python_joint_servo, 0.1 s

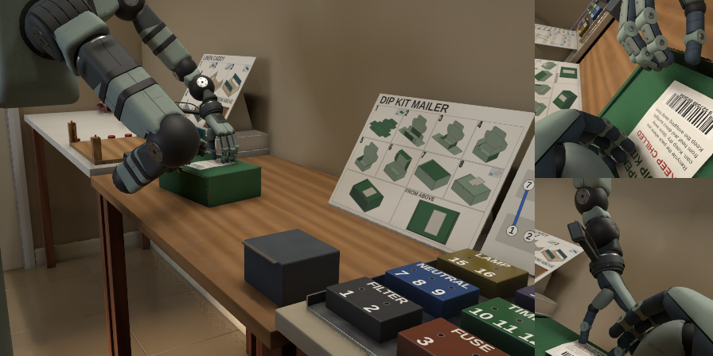R joints 31 48 74 121 -67 9 -133, 400 -69 913, 62 56 -56, 65 3 76, 19, tips 12 22 104, 17 54 105, 4 54 105, -10 54 102. L joints 109 -6 15 79 -25 -19 -66, 501 -37 889, 0 0 -100, -6 100 0, 35, tips 12 -15 105, 18 -63 105, 4 -63 105, -10 -64 102. Torso joints 785. Base. Camera -253 -1259 1198, 58 78 -25, 80 -60 0
right.servo_j([0.535, 0.845, 1.300, 2.109, -1.176, 0.162, -2.327])
right.gripper.move(0.019)
right.move_thumb(0.012, 0.022, 0.104)
right.move_index(0.017, 0.054, 0.105)
right.move_middle(0.004, 0.054, 0.105)
right.move_ring(-0.010, 0.054, 0.102)
left.servo_j([1.904, -0.110, 0.269, 1.379, -0.437, -0.338, -1.149])
left.gripper.move(0.035)
left.move_thumb(0.012, -0.015, 0.105)
left.move_index(0.018, -0.063, 0.105)
left.move_middle(0.004, -0.063, 0.105)
left.move_ring(-0.010, -0.064, 0.102)
torso.move(0.785)
base.move(0.000, 0.000, 0.000)

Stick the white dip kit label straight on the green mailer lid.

right.servo_j([0.564, 1.019, 1.307, 2.197, -1.104, 0.154, -2.228])
right.gripper.move(0.016)
right.move_thumb(0.013, 0.024, 0.104)
right.move_index(0.018, 0.053, 0.106)
right.move_ring(-0.010, 0.055, 0.102)
left.servo_j([1.896, -0.113, 0.267, 1.370, -0.431, -0.345, -1.146])
left.gripper.move(0.037)
left.move_middle(0.004, -0.066, 0.107)
